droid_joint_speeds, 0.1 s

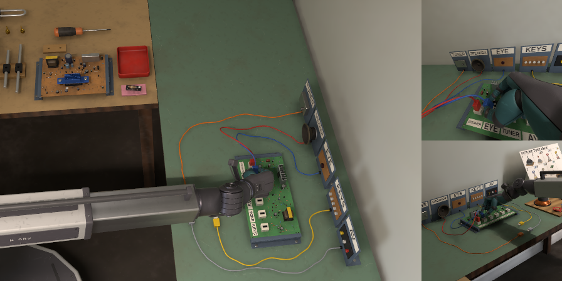R joints 15 79 243 48 -40 -2, 895 -90 63, 27 66 -70, 92 -40 -2, 0, tips 15 35 121, 16 64 122, 7 32 71, -8 29 64, -17 31 57. Torso joints 552. Base. Camera 333 -633 1396, 31 44 -84, 88 -48 7

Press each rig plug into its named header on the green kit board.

[0.00, -0.02, 0.005, 0.02, 0.02, -0.02, 1.00, 0.000, 0.000, 0.000, 0.000, 0.000, 0.000, 0.000, 0.000, 0.000, 0.000, 0.000, 0.000, 0.000, 0.000, 0.000, 0.000, 0.000, 0.000, 0.00]
